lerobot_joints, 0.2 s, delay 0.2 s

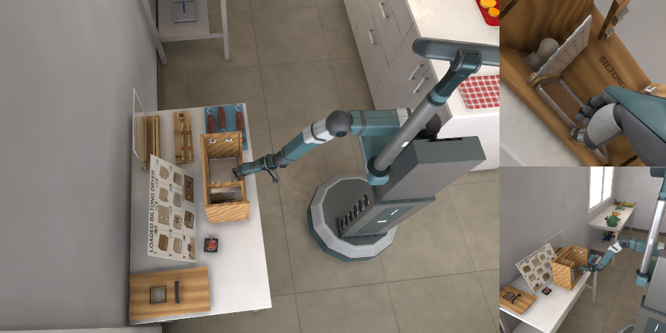R joints -88 78 76 -39 -7, 69 720 812, 8 45 -89, -7 89 45, 12, tips 15 34 123, 22 61 125, 4 61 125. Torso joints 736. Base. Camera -590 740 2426, 40 -4 -92, -8 -100 1
{"j1.pos": -88.4, "j2.pos": 78.3, "j3.pos": 76.3, "j4.pos": -38.6, "j5.pos": -6.7, "grip.pos": 13, "thumb_x.pos": 15.5, "thumb_y.pos": 33.7, "thumb_z.pos": 123.3, "index_x.pos": 21.6, "index_y.pos": 61.1, "index_z.pos": 125.5, "middle_x.pos": 4.2, "middle_y.pos": 61.0, "middle_z.pos": 125.0, "t1.pos": 736.2, "forward.pos": 0.0, "left.pos": 0.0, "turn_left.pos": 0.0}

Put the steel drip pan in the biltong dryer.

{"j1.pos": -88.3, "j2.pos": 73.7, "j3.pos": 82.0, "j4.pos": -39.4, "j5.pos": -6.8, "grip.pos": 25, "thumb_x.pos": 15.4, "thumb_y.pos": 22.1, "thumb_z.pos": 126.4, "index_x.pos": 21.6, "index_y.pos": 61.2, "index_z.pos": 125.5, "middle_x.pos": 4.1, "middle_y.pos": 61.1, "middle_z.pos": 125.0, "t1.pos": 736.1, "forward.pos": -0.1, "left.pos": 0.0, "turn_left.pos": 0.0}
